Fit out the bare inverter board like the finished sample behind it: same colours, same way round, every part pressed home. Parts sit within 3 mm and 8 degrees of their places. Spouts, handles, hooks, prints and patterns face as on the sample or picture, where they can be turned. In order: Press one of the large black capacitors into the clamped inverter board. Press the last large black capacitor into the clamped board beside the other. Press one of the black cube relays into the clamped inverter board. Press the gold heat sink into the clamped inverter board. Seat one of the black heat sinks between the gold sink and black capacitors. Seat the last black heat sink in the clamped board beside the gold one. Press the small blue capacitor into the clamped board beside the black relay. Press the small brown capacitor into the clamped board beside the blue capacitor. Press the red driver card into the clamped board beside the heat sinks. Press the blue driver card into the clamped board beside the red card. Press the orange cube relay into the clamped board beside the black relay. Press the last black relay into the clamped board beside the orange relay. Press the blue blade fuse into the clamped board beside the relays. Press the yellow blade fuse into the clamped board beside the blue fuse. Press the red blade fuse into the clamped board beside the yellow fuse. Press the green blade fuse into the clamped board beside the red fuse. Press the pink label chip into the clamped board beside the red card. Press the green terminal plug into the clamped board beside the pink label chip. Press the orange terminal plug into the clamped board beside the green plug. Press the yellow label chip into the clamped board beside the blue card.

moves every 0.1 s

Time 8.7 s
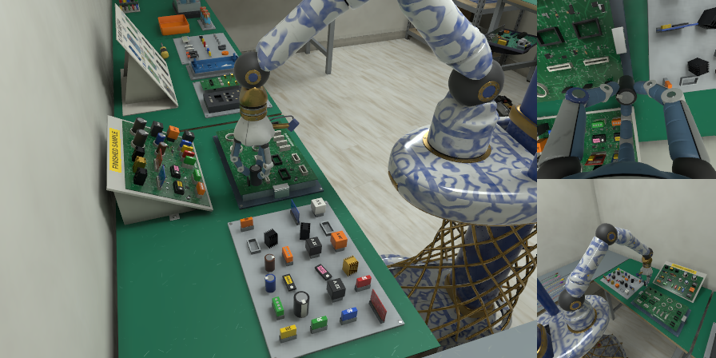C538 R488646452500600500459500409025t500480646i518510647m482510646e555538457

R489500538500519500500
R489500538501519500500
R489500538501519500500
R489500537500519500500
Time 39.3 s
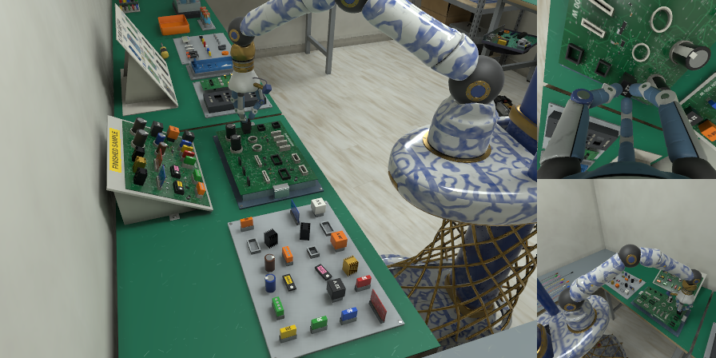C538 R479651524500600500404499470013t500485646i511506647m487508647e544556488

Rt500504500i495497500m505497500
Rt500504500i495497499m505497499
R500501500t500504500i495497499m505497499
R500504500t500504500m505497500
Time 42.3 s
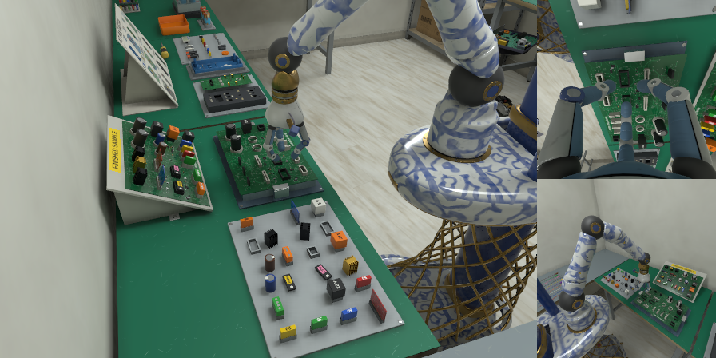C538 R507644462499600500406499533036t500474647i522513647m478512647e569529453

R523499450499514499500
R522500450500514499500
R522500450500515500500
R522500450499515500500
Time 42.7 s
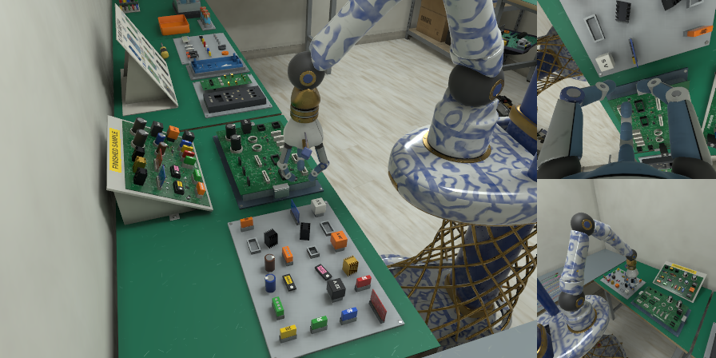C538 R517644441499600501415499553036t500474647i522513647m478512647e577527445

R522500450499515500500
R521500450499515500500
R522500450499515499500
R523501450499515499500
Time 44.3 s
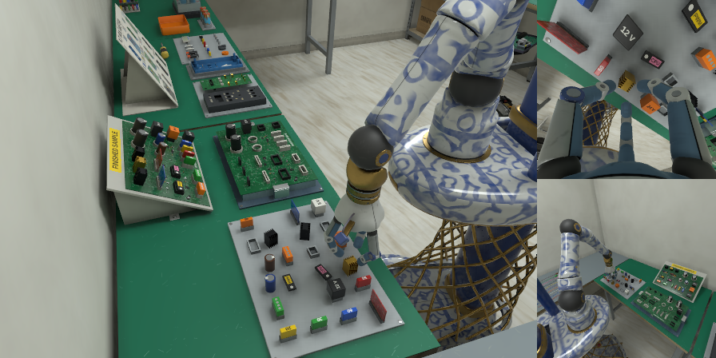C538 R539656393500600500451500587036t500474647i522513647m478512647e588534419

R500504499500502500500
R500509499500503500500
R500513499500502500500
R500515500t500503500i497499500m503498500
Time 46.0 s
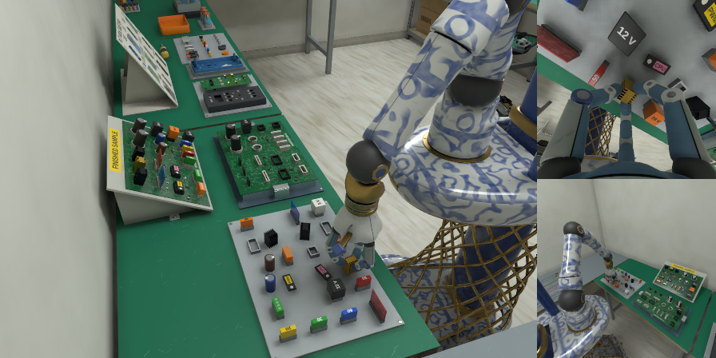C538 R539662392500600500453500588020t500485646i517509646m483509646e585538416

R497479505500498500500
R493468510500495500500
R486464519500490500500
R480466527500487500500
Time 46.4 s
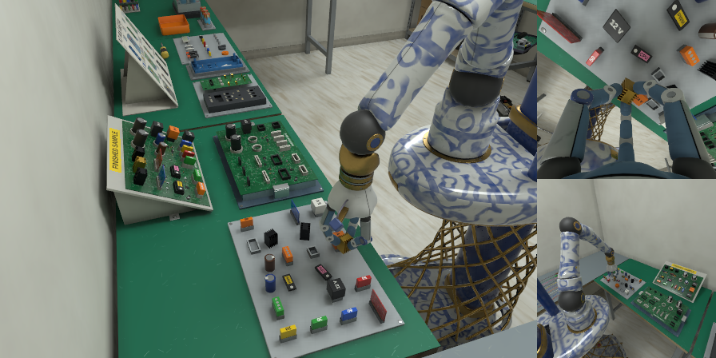C538 R535649398500600500444500583020t500485646i518509646m483509646e587532423

R476477532501484500500
R474488535501482500500
R473496536501481500500
R472499537500481500500
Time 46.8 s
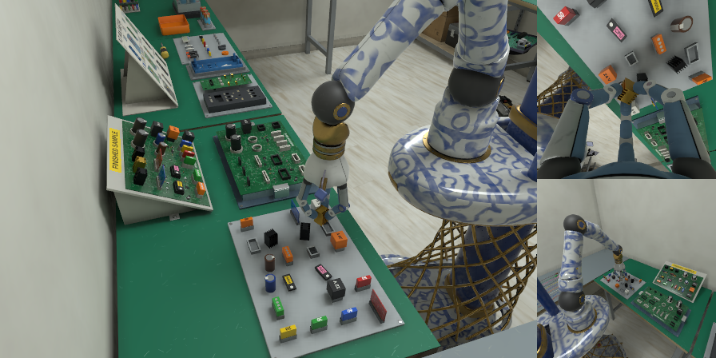C538 R523645413500600500425500566020t500485646i518509646m483509646e582529432

R473500537500482500500
R473500537501482501500
R473500537501481501500
R473500537501481500500
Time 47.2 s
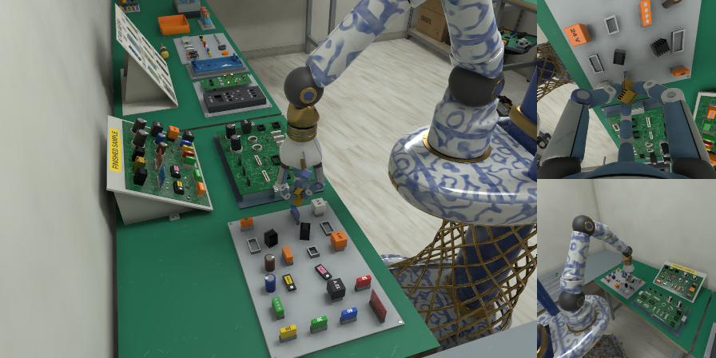C538 R512645428499600500410499543020t500485646i518509646m483509646e574530439

R473500537500482500500
R473500537500482501500
R474500537500481501500
R473500537501481501500m509498496
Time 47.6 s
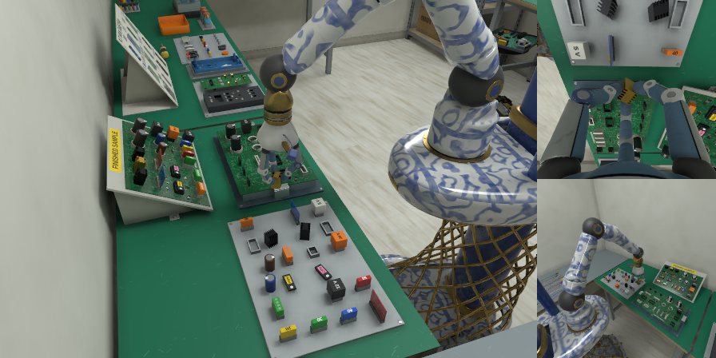C538 R500645444499600500401499517020t500485646i518509646m483509646e566533446

R473500537501481500500
R473500537500482500500
R474500536500482501500
R474500536500482501500
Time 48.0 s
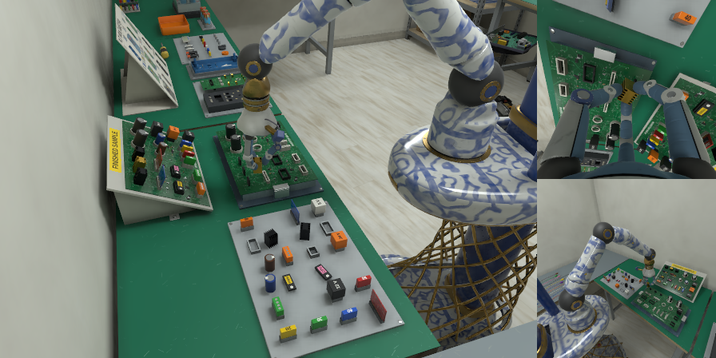C538 R488645459499600500401499490020t500485646i518509646m483509646e558537454

R476502532500483501500
R480506528500486501500
R486510519500490501500t500504498i492498497m508498498
R492512511500494500500t500503498i493499497m507498498
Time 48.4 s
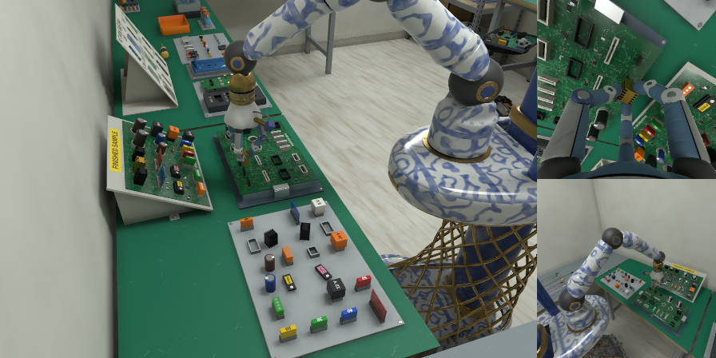C538 R481648469499600499404499472021t500485646i518510646m483510646e551543461

R496510505t500503499i492498497
R499506502
R500502500
hold
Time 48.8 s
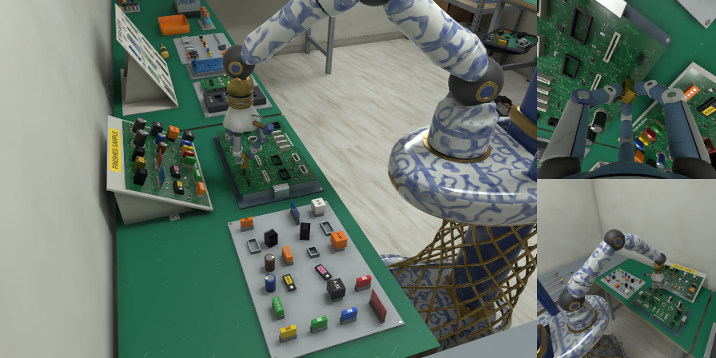C538 R480650470499600499404499471021t500485646i518510647m483510647e549545462

hold
hold
R500501501501499501500
R500503501501498501500
R501504501
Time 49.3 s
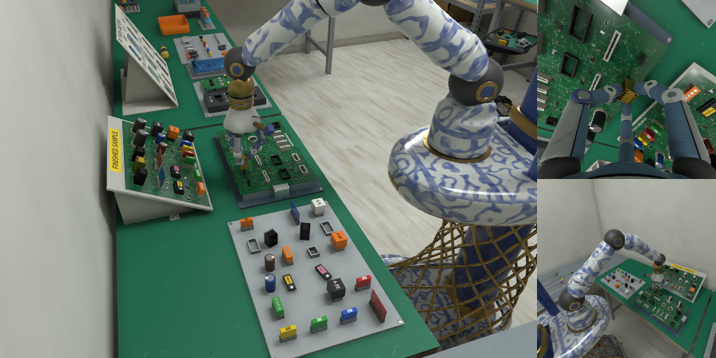C538 R480651470498600500405498469021t500485646i518510647m483510647e549545462

R501504501
R500504500
R500505500
R500504500
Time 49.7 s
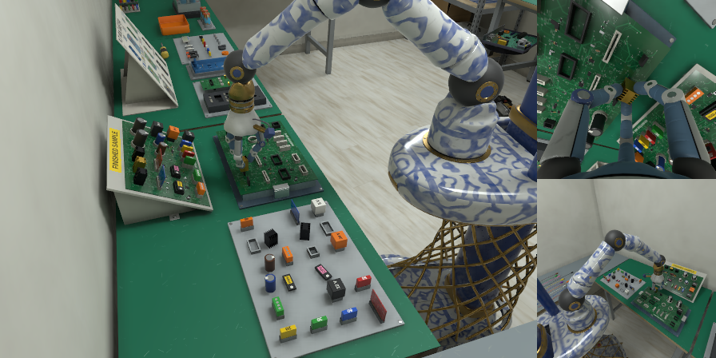C538 R480653471498600500405498469021t500485646i518510647m483510647e548546462

hold
hold
hold
R500503500t500504498i491497496m509497496
R500507500t500503498i493498497m507498497
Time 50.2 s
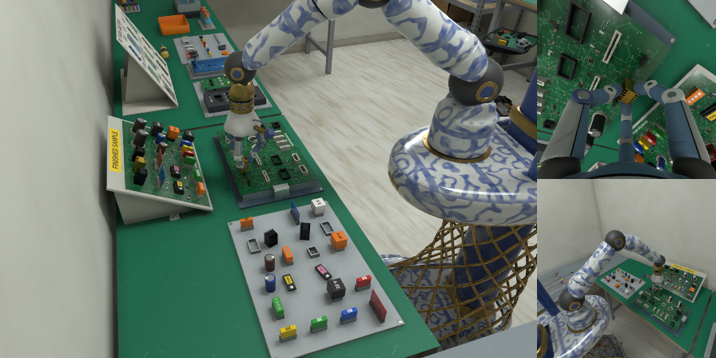C538 R480654471498600500405498469021t500485646i518510646m483510647e548546462

R500508500t500501499i498499499m502499499
R501507500t500499500i501500500m499500500
R501504500t500498500i501501500m499501500
R500500500t500498500i501501500m498501500
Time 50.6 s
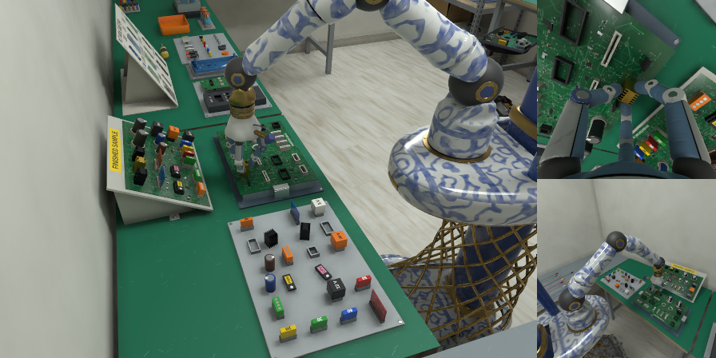C538 R480657471498600500405498469023t500484646i519511647m482510647e547547462

R500493500t500497500i502501500m498501500
R499487500500500499500t500498500i501501500m499501500
R499486499t500497501e503496496
R499488499500500499500t500501501i497498500m503498500
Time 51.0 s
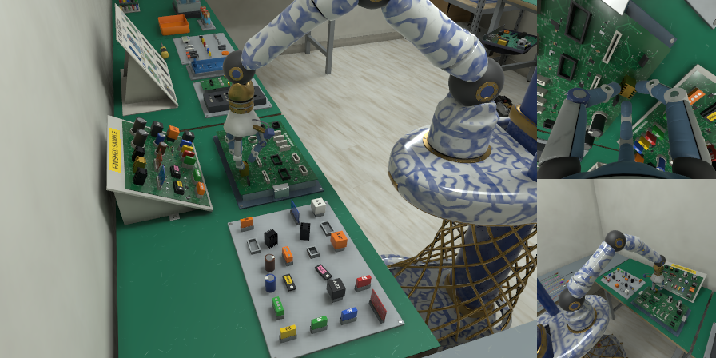C538 R480653471499600500405499469028t500481646i520512647m480511647e548546462

Rt500503501i496497500m505497500
R500499500t500505500i496497500
R500502500t500505500i495497500m505497500
R500502500t500505500i495497500m505497500
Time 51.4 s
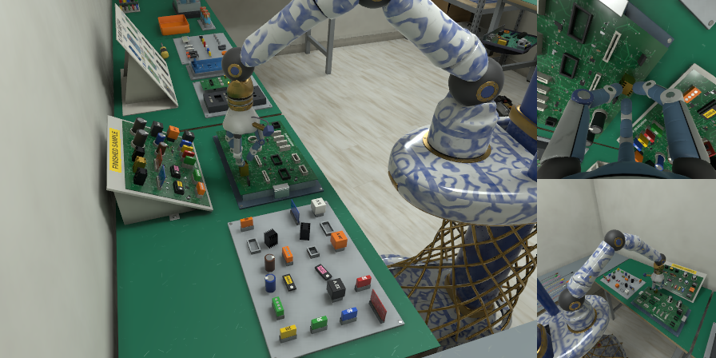C538 R480651470499600500405500469018t500485647i516509647m485508647e548546461

Rt500505500i495497500m505497500
R500501500t500505500i495497500m505497500
R500501500t500505500i495497500m505497500
R500501500t500505500i495497500m505497500
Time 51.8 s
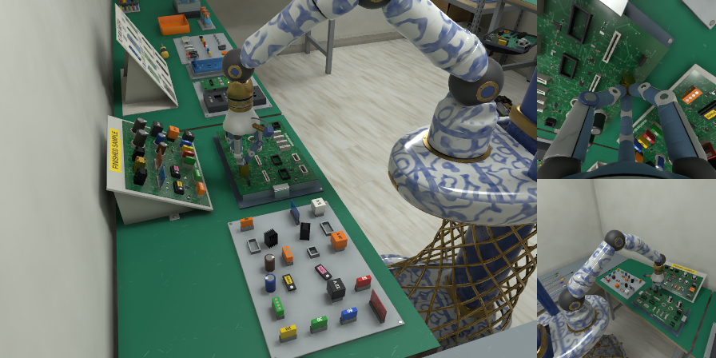C538 R480652470499600500405500469005t500491647i510506647m491505647e548546461

R500504500t500505500i495497500m506497500
R500508500i495497499m505497499
R501511500t500505498i494497497m506496497
R501515500t500509495i490495494m510494494
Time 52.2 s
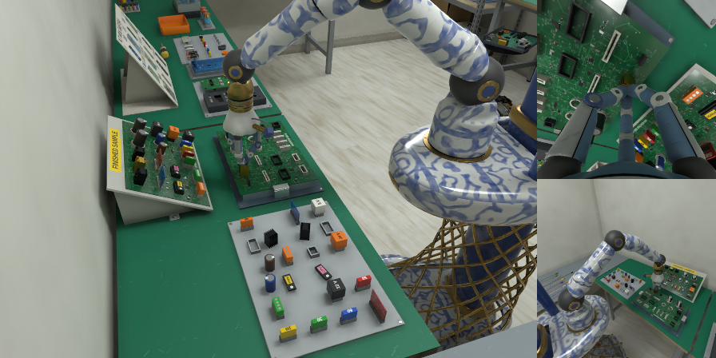C538 R480652470499600500405499469000t500493648i508504648m493504648e548546461

Rt500512494i487493492m514492492
R500514499i487492492m514491492
hold
hold
R500509499
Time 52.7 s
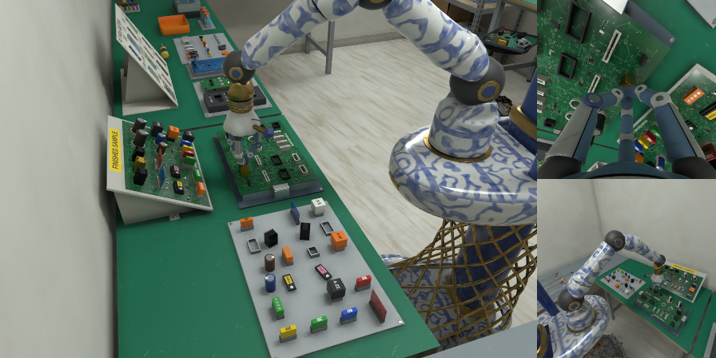C538 R480653471499600501405499469000t500495647i506504647m494504647e547547461

R500504499t500510495i488493493
R501492497499499499500t500503497i495496495m506495495
R502481494t500490499i507503498m493503498
R504477487500498500500t500481499i515508499m485508499
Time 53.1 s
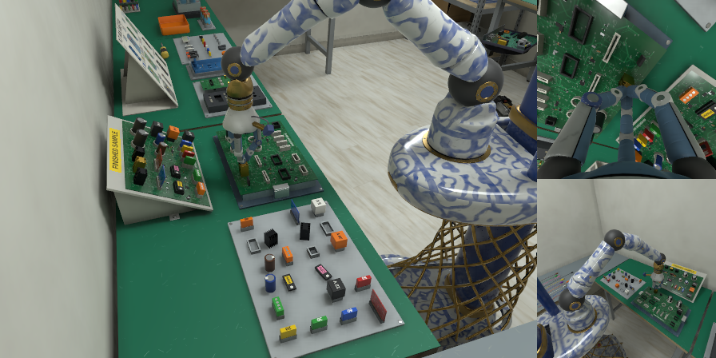C538 R480649469500600500405500468000t500492646i508504646m493504646e549545461

R506483478500497500500t500482500i515509501m484509500
R509492466500495500500
R512497458500494500500
R514499452500493500500
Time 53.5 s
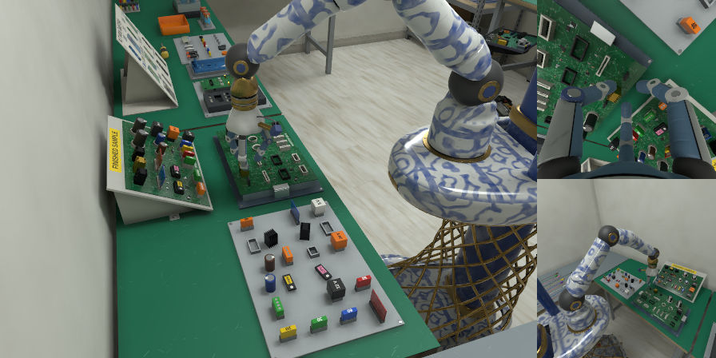C538 R484645456499600500408499462035t500475646i522512646m478513646e554540456

R515500449500493499500
R515501449500493499500
R515501449500493500500
R515504449499493500500
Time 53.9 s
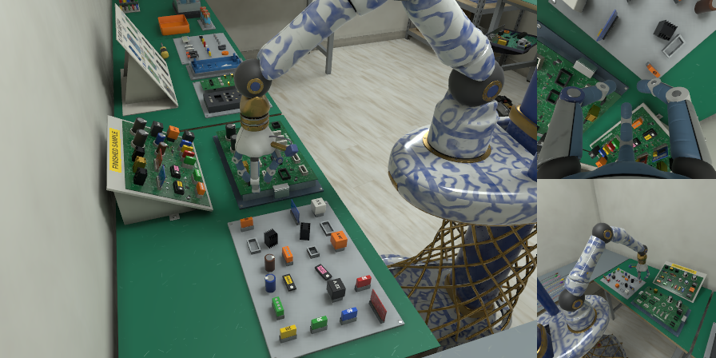C538 R490645435500600501412500452036t500474646i522513647m477513646e558539447

R515509451499493500500
R513515457500494500500
R511519465500495500500
R507519477
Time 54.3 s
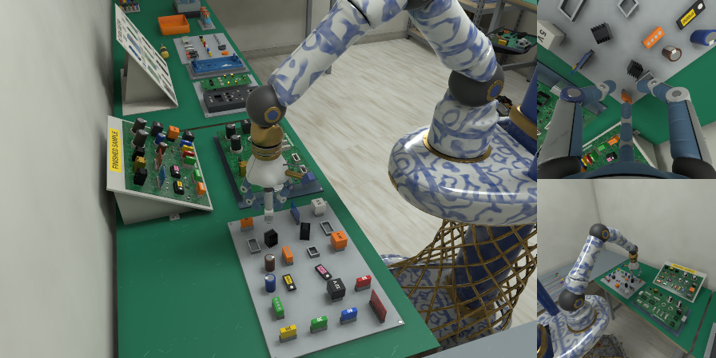C538 R496651417500600501417500445036t500474646i522513647m477513646e558541439

R504516487499498500500
R502510494
R501505498
R500502500500500500500
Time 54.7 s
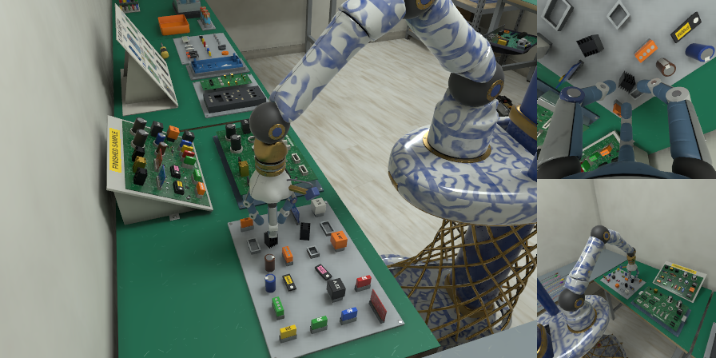C538 R497656413500600500418500443036t500474646i522513647m477513646e557543437

hold
hold
R500504501
R500509501
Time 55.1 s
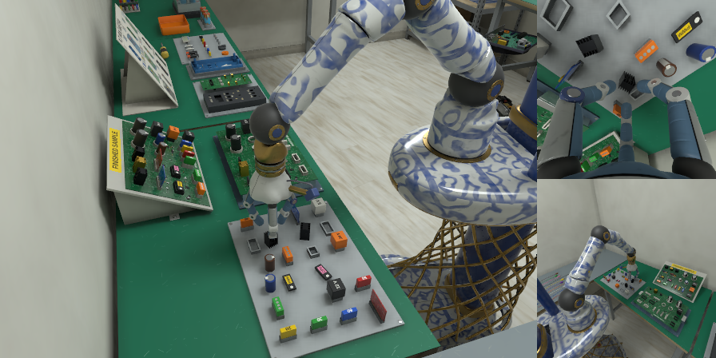C538 R497656413500600500418500443036t500474646i522513647m477513646e557544437

R500514500
R500515500t500502500i498499500m502499500
R500512500t500504500i496498500m504498500
R500508500t500504500
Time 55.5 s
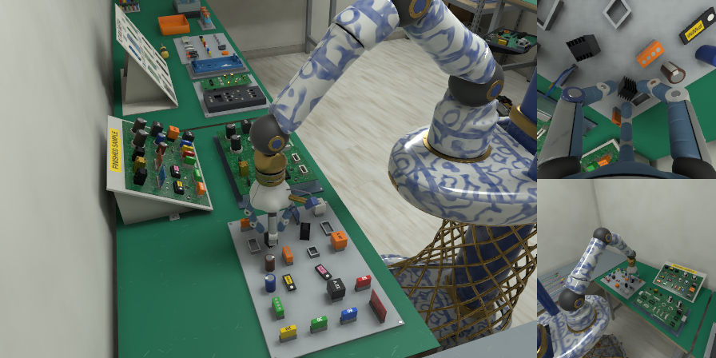C538 R497662413500600500418500443033t500476646i521512647m479512646e555547436

R500504500t500504500i496498500m504498500
Rt500504500i496497500m504498500
Rt500504500i496497500
Rt500504500i499500500m499500500
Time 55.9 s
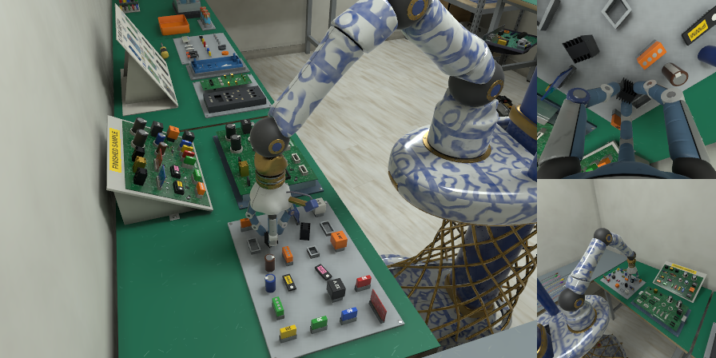C538 R497663413500600500418500443024t500481646i518509647m482510647e554547436

Rt500504500
Rt500502499i495498498m504498498
Rt500504498i490494496m510495496
Ri490494495m511494495
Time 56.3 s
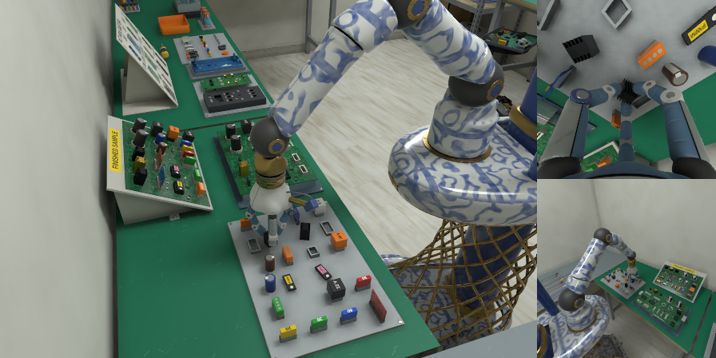C538 R497663413500600500418500443021t500483646i516509647m482510646e554547436

R500499500t500504498i491495496m510496496
R500496501i491496496
R500490502i491497496m509497497
R498478505500497500500
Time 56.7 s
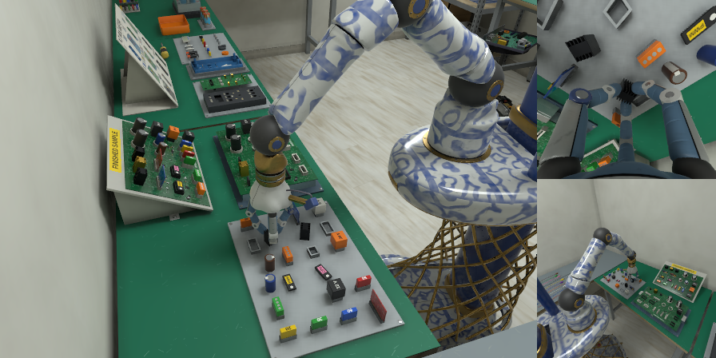C538 R497661413500600500418500443020t500483646i516508646m483509646e555546436

R497468510500494500500
R495464518500490500500e511483514
R493467526500487500500
R490477531500484500500
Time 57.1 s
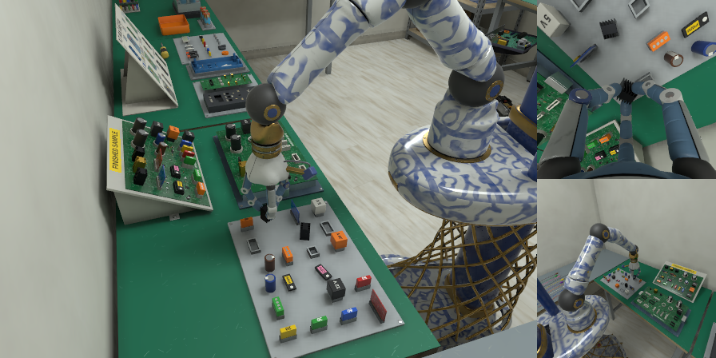C538 R495648420499600500426499433020t500483646i516508646m483509646e559539442

R489489535500482500500
R489496536500481500500
R490499536500481500500
R490500536501482500500
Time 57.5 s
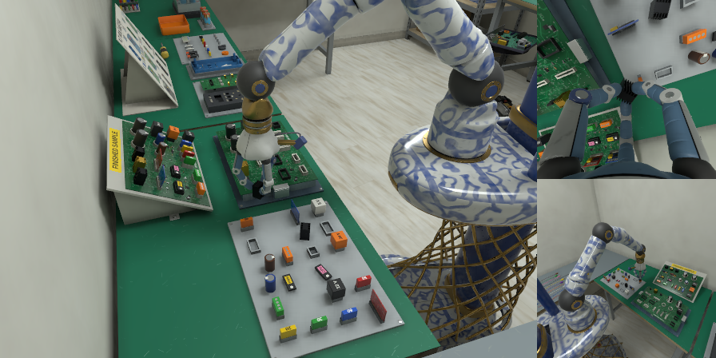C538 R490645435500600499447499415020t500483646i516508646m483509646e557538452

R490500536501482500500
R490500535500481500500
R489500535500481500500
R489500536500481501500i491498496m510498496
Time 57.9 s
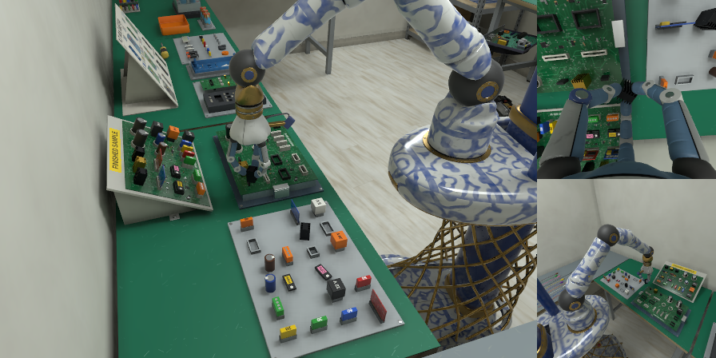C538 R486645450500600499472499404020t500483646i516508646m483509646e554540460

R490500536500481501500
R490500536500481500500
R490500535500482500500
R489499535500482501500i490497496
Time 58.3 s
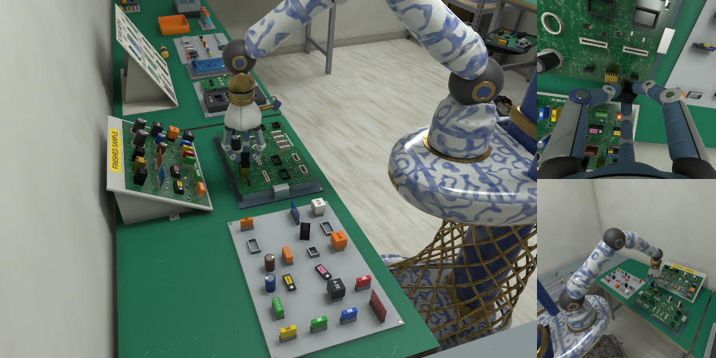C538 R481645465500600499499499400020t500484646i516509646m483510646e551542470

R490500535500482501500
R491503532500483500500
R492506527500486500500
R495509518500490500500
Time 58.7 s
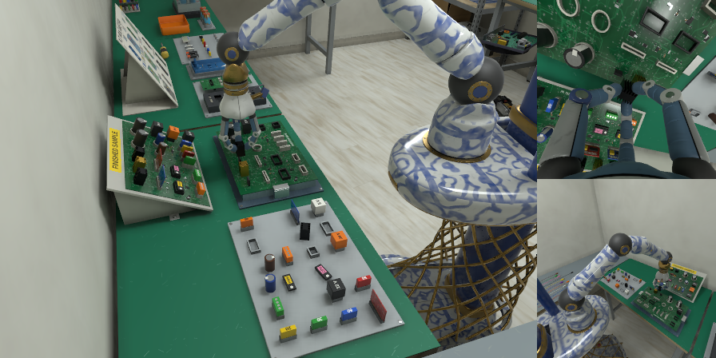C538 R477646479501600498524498403020t500484646i516509646m483510646e549546478

R497512511501494501500
R498510505
R500506502500499500500i490498496
hold
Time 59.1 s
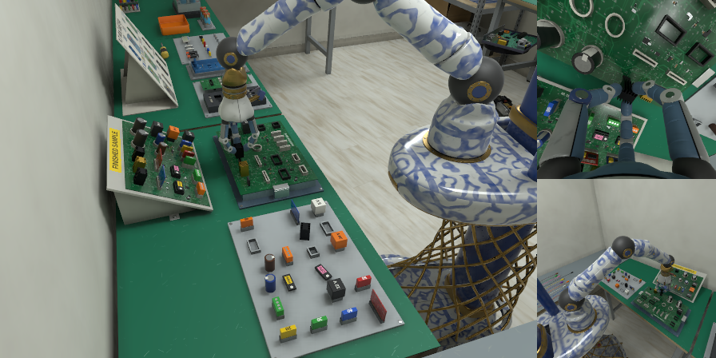C538 R476650482500600499529499404020t500484646i516509646m483510646e547549480

R500501500
hold
hold
R500501501
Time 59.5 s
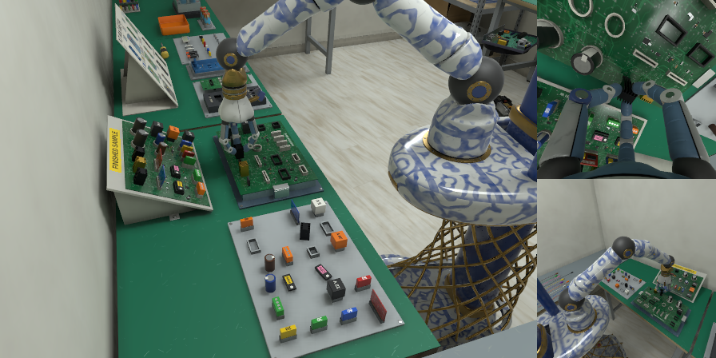C538 R476650482500600499529499404020t500484646i516509646m483510646e547549480

R500504501499501500500
R500507501
R500508500
R501505500
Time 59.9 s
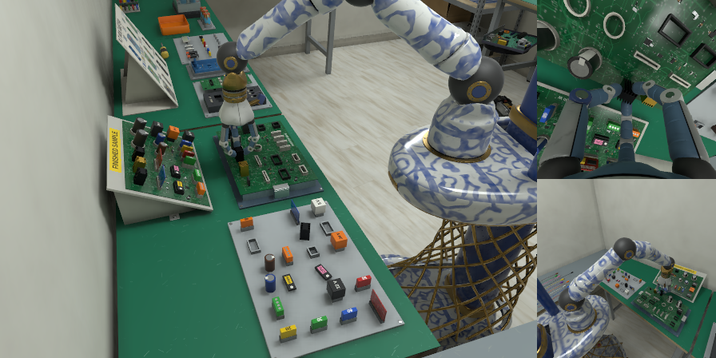C538 R476653482500600498529498404020t500484646i516509646m483510646e546550480

R501502500
hold
Rt500503499
R500500500t500504498i488497495m512496495
R500503500t500505497i487496494m513495494
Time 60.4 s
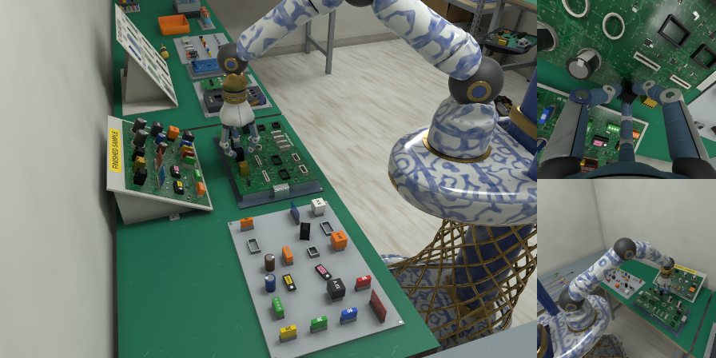C538 R476654482500600498529498404020t500484646i516509646m483510646e546550481

R500506500t500504498i490497496m510497496
R500508500t500501500i497499499m503499499
R500507500t500499501i501500500m499500500
R500504500t500498500i501501500m499501500
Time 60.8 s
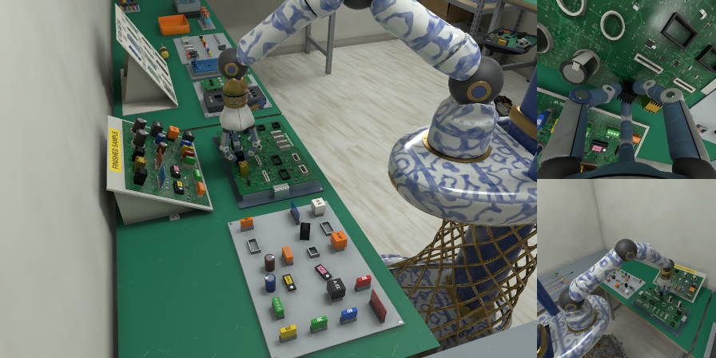C538 R476657482500600498529498404023t500483646i518509647m482510647e545552481

R500500500t500498500i501501500m499501500
R500494500t500497500i502501500m498501500
R500488500501500500500t500498500i501501500m499501500
R501486499502500500500
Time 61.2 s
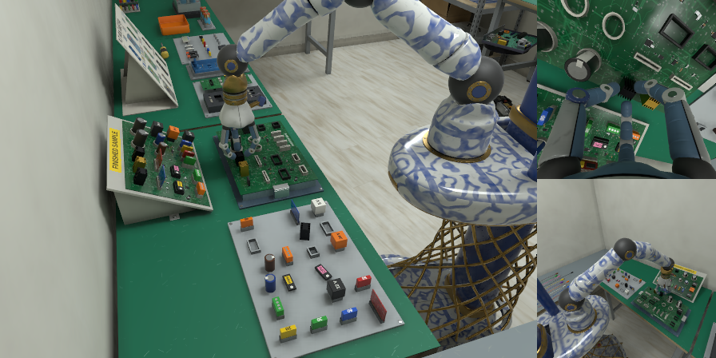C538 R476654482500600499529499404027t500480646i519510647m480511647e546551480

R501488499t500501501i497499500m503499500
R500494499501500500500t500503501i495498500m504498500
R499499500t500504501m504497500
R500501500t500505500i495497500m504497500
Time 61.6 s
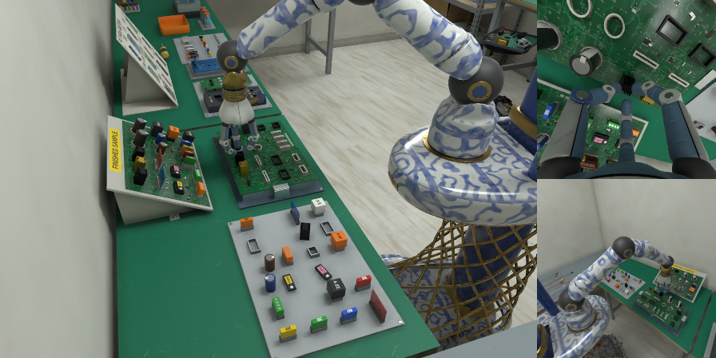C538 R476652482500600500529500404019t500484647i515509647m484509647e547549479

R500501500t500505500i495497500m504497500
R500501500t500506500i495497500m505498500
R500501500t500505500i495497500m505498500
Rt500506500i495497500m505497500
